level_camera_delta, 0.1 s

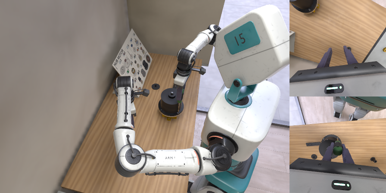R 159 821 720, 0 100 0, -45 0 -89, 32. L -101 826 564, 0 100 0, 26 0 -96, 50. Base. Camera 1052, -3 75 66, 100 4 0

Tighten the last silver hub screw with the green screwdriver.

R500502501499552500468 L500500500500500500500
